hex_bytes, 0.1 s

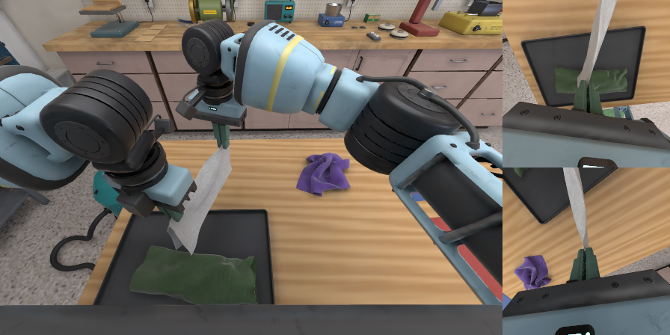R -69 319 363, 0 100 -2, -95 1 31, 3. L -140 321 171, 3 100 2, 95 -2 -31, 2. Base. Head 0 49. Camera 1357, 0 75 66, 100 0 0

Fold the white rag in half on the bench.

84E82B7FF8077FF746F327AD8698028177FA750FFF800800800800800
